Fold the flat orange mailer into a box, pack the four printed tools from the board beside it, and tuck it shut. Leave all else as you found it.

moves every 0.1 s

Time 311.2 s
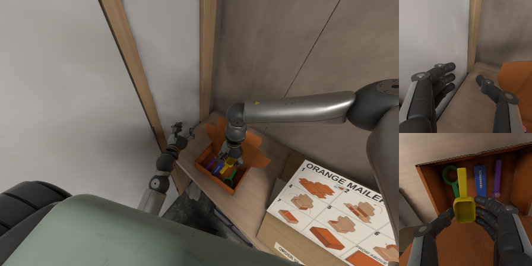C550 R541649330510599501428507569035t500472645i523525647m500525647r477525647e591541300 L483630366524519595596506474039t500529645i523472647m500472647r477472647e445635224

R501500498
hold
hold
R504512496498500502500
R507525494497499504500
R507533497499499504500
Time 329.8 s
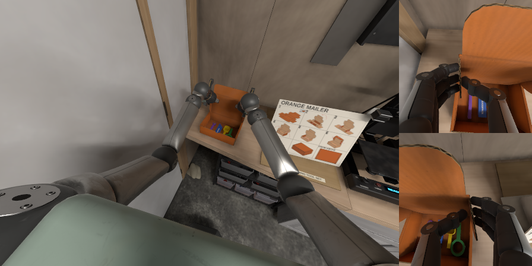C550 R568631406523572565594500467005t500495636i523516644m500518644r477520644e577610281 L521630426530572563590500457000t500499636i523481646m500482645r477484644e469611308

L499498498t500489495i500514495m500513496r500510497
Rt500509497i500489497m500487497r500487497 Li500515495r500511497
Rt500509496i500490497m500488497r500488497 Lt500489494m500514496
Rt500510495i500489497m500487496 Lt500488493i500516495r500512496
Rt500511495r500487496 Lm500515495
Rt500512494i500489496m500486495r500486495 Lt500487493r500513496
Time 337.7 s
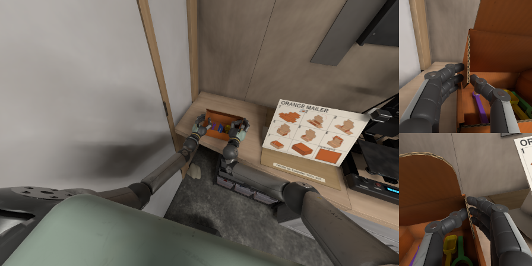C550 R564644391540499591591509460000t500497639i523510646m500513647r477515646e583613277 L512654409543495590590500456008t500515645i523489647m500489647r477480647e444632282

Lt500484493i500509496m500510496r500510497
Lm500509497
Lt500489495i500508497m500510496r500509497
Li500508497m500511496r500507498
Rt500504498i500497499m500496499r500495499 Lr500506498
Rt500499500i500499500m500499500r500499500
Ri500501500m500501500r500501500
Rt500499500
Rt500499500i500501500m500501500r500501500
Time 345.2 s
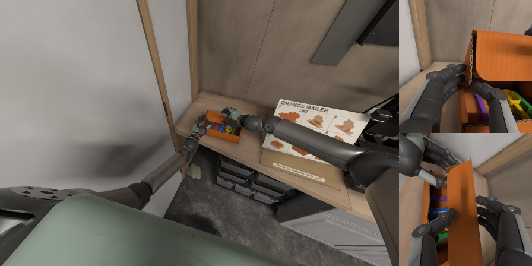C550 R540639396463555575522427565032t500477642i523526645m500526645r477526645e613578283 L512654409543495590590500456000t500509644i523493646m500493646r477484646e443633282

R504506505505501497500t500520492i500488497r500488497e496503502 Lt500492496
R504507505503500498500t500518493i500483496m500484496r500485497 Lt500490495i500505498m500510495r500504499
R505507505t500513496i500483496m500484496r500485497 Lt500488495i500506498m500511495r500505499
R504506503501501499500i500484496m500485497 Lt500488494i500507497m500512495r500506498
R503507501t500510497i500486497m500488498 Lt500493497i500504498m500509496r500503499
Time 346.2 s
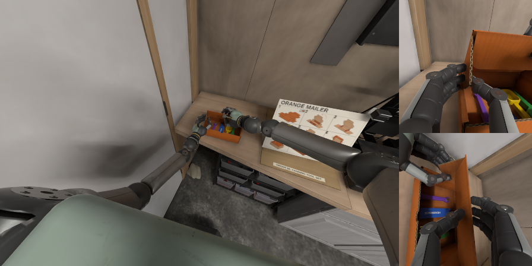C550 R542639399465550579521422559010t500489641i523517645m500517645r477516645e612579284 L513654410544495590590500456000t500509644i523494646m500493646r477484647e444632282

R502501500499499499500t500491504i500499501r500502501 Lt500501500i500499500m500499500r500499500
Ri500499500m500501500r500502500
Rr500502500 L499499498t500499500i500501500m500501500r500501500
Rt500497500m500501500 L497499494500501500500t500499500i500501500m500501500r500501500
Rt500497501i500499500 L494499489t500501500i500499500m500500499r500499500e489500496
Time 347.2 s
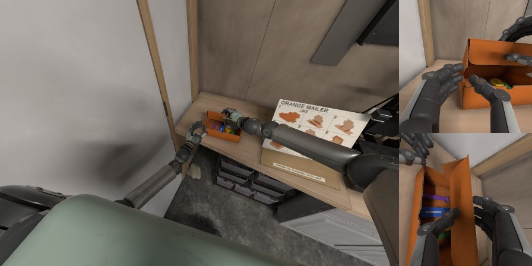C550 R542640398465549580519420557021t500481644i523521647m500520646r477519646e613580283 L504653390545495589589500455010t500515644i523487646m500487646r477480647e428636265

R497513489504500498500t500498501i500500499m500501500r500501500 L483493465t500503501i500496500m500496500r500498500e476498475
R497515488504500499500t500497501i500501500r500501500 L487492474t500506500i500494500m500494500r500495499e481497482
R496516488503500499500t500499501i500499500m500499500r500499500 L491493481t500508500i500493500m500492500r500493499e487497488
R497516489504500498500t500499500i500499500m500499499r500498499 L495496490t500511500i500490500m500490500r500490500
R497515490505500498500t500498500i500501500m500500499r500499499 Lt500510500i500490500m500490500r500491500
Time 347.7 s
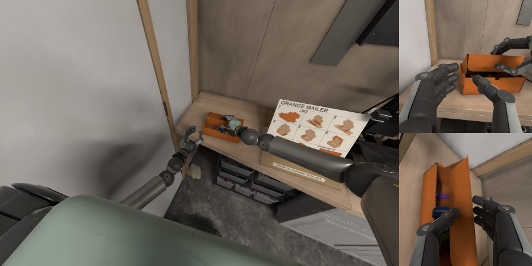C550 R540648393466544583517416552027t500478645i523522647m500522647r477523647e613586280 L498650377545495589589500455029t500524645i523478646m500477647r477472646e419634255

R497512492t500497500i500502500m500501499r500499499 Lr500495500
R498509494500500500500 Lr500499500
Rr500496499 Lm500499500r500501500
R499502498m500499500 Lr500502500
Rr500495498 Lr500503500
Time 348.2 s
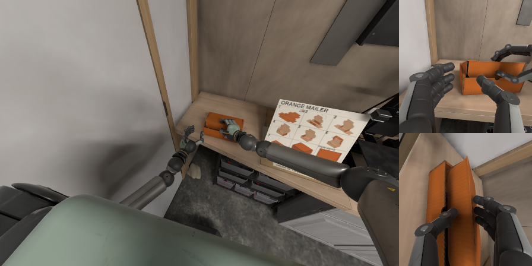C550 R539652390466543584516415550031t500476645i523523647m500524646r477525647e612589279 L498650377545495589589500455042t500531645i523471646m500471647r477468646e419634255

Rt500499499r500494498
hold
Rr500493498
Rt500498500i500499499m500501500r500497499
Rt500503500i500496499m500498500
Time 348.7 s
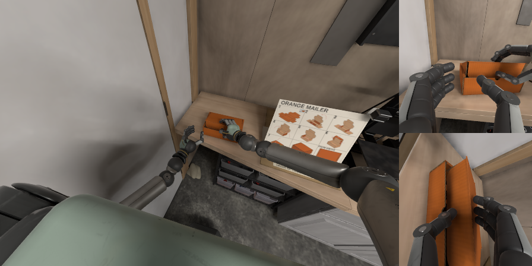C550 R539652390466543584516415550032t500474644i523523647m500523646r477525646e612589279 L498650377545495589589500455042t500531645i523471646m500471647r477471646e419634255

R500500498498500501500i500497500r500498500
R500500497493500503500t500501500i500501501m500499500r500499500e501493504
R499500496489500504500t500499500i500503501m500501500r500499500
R499500496485500505500t500498500r500499500 L499499499
R499499496483500505500t500500499i500501500m500499500r500497499
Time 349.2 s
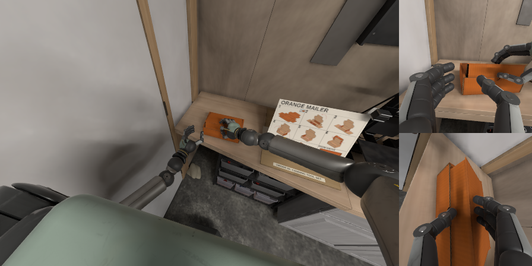C550 R539653389463556575522427565033t500474644i523523647m500524647r477529647e613585280 L497650377545495589589500455042t500531645i523471646m500471647r477471646e419634255

R498498496483500506500i500501500m500499500
R498500495484500506500t500498500i500503500m500502500r500498499 L500499499
R499502495486500504500t500494501i500507500m500506500r500501499e493490510
R499504495490500503500t500497501i500504500m500504500r500498499e493493508
R498509494t500494501i500506500m500506500r500499499
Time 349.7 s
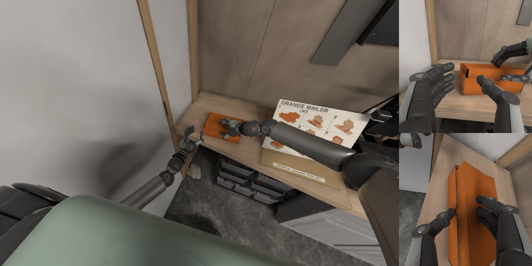C550 R538654387458568560527447580040t500471644i523528647m500528647r477533647e611581284 L498650377545495589589500455042t500531645i523471646m500471647r477471646e419634255

R498512494t500497500i500503499m500503500r500496499
R499513494t500494500i500506499m500505500r500499499
R499513495t500497500i500502499m500502500r500496499
R499512496t500494500i500505500m500505500r500500499
R500513497t500492500i500506500m500507500r500502500
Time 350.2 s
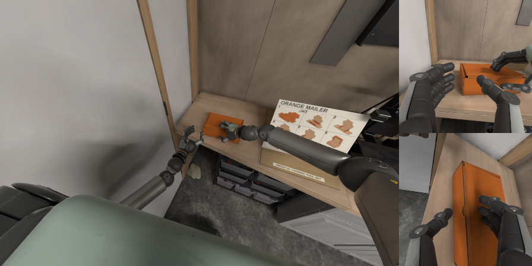C550 R537659385458568561527445579051t500465645i523534647m500534647r477541645e610584284 L498650378545495589589500455042t500531645i523471646m500471647r477471646e419634256

Rt500492500i500507500m500508500r500502501
hold
Ri500503500
Rr500493501
R502506500r500491501
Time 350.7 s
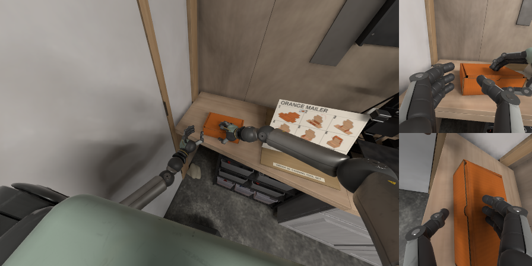C550 R537661385459568561527445579064t500458645i523540647m500540647r477547646e610585284 L498650378545495589589500455042t500531645i523471646m500471647r477471646e419634256

R501508499r500490501
R501509500r500489502
R502511500r500487502
R502512500r500486501
Rr500483501
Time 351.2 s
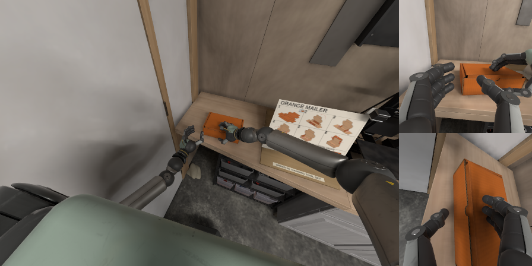C550 R537661386459567562527444578065t500458645i523540647m500540647r477550646e609586284 L498650378545495589589500455042t500531645i523471646m500471647r477471646e419634257

Rr500481501
Rr500479501
Rr500478500
Rr500476500
Rr500475500
R501509499r500474499
R501504499r500473499
R501499498r500472498
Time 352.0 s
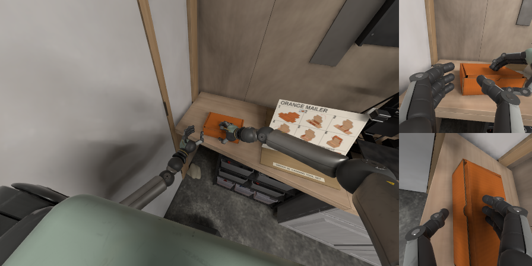C550 R537661386460567562527444578065t500458645i523540647m500540647r477546647e610586284 L498650378545495589589500455042t500531645i523471646m500471647r477471646e419634256

R500493498r500473498
R501489497r500476497e502490504
R503485495
R504484495r500488497
R503488498r500503500
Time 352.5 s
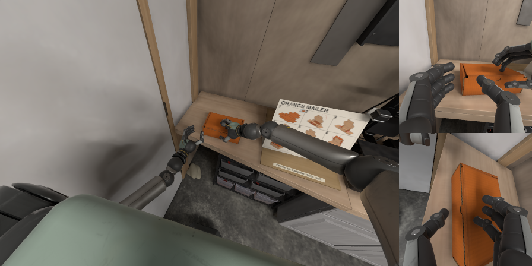C550 R538654384459569560527446580065t500458645i523540647m500540647r477521645e612581283 L498650377545495589589500455042t500531645i523471646m500471647r477471646e419634255

Rr500516502
Rr500518502
Rr500514501
hold
hold
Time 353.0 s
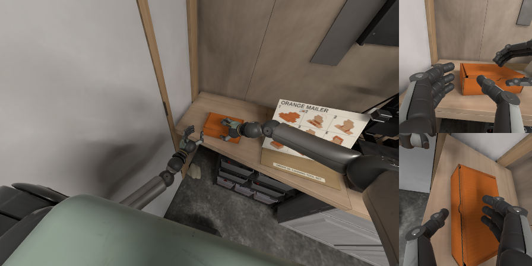C550 R539654384458569560527447580065t500458645i523540647m500540647r477539647e613581283 L498650377545495589589500455042t500531645i523471646m500471647r477471646e419634255

R501498498500503501500t500497500i500504500m500504500r500505500
R503498498499507502500t500496500
R505499498499511503500
R506499498499513504500
R506499498500514505500
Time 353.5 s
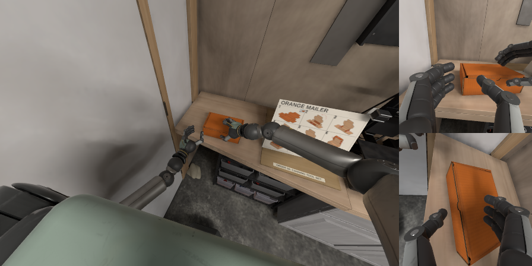C550 R541653384465568564541450576071t500455645i523544647m500544647r477544647e614583281 L498650377545495589589500455042t500531645i523471646m500471647r477471646e419634255

R507498498500515505500e502507495
R508498498500514505500e502506495
R508498498501514506500e502507494
R507499497502514507500
R507498497502514507500
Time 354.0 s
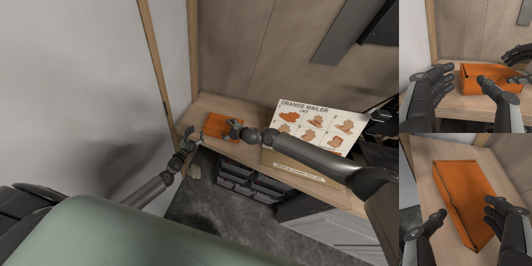C550 R545653383476564573565455561072t500454645i523544647m500544647r477544647e615587277 L498650377545495589589500455042t500531645i523471646m500471647r477471646e419634255

R508498497502514507500
R508498497502514507500
R507498496503513507500
R508497496504513507500
R508498496504513508500e500508494
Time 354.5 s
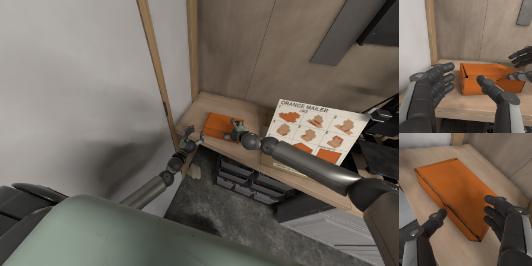C550 R550652382488558581584463540072t500454645i523544647m500544647r477544647e616593272 L498650377545495589589500455042t500531645i523471646m500471647r477471646e419634255

R508499496504513508500e500507495
R508499496505512508500
R508499496505512508500 Lt500501500i500499500m500499500r500499500
R508499497506512508500 L502499502497499496500t500505500i500495500m500495500r500495500
R507499497507511508500 L506498506493497492500t500508500i500492500m500492500r500492500
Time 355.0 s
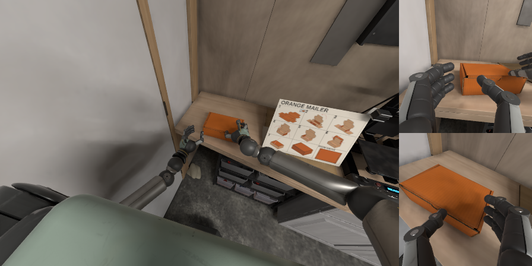C550 R554651381499550587596475516072t500454645i523544647m500544647r477544647e616598268 L498650378545496589589497455045t500532645i523469646m500470647r477469646e420635255

R507500497507511508500 L508497509491496489500t500511500i500490500m500489500r500490500
R508501498507511509500 L508498510491496488500t500512500i500489500m500489500r500489500
R508501498507510509500e493507500 L508499509491497489500m500492500
R506501498507510509500 L508498509491497489500
R505501499508510509500 L507497510490496488500
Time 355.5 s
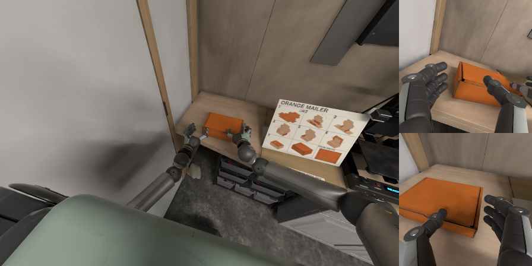C550 R559651381509539592599491494072t500454645i523544647m500544647r477544647e613603267 L502649384538502592589471464070t500545645i523457646m500457647r477457646e430637256

R506502498509509509500 L507497509490496488500
R506501498509509509500 L507500511494498492500
R506502498509509509500 L507504514
R504503499509508509500e485511502 L506507516
R504503499510508509500e484511502 L506507517
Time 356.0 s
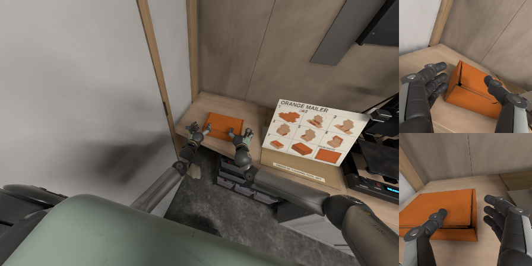C550 R562653380519526595597511478072t500454645i523544647m500544647r477544647e606609267 L506651391536507593586458470072t500546645i523456646m500456647r477456646e438638261

R504503499510507510500e483512500 L506508517
R504503498510507510500e483513499 L506508515
R504502498511506510500e481516497 L504504510
R504503498511506510500e479518492 L501501503
R504502498509505508500e480516492
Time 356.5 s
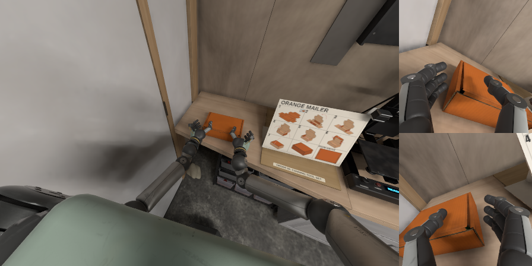C550 R565654380527512596589535471072t500454645i523544647m500544647r477544647e597617264 L508654398535507593586458470072t500546645i523456646m500456647r477456646e442637267

R502501498507503506500e484512494
R499505501505502504500e484511495 L504503501
R495509504e480511497 L510507505
R492510505e481509498 L512507504
R492505503e485506499 L510504500
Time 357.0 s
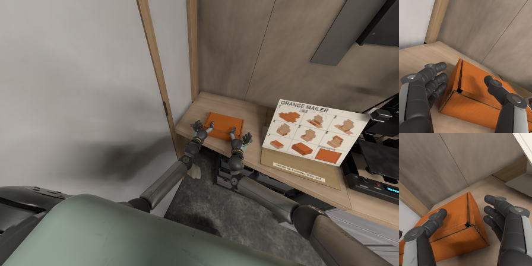C550 R564658382529507595586542471072t500454645i523544647m500544647r477544647e588623261 L512657400536507593586458470072t500546645i523456646m500456647r477456646e446637269

R493501501e489503500 L507501497
R493499500 L506498496
R495499500 L505499497
R497499500 L504499498
R498499500 L503499498
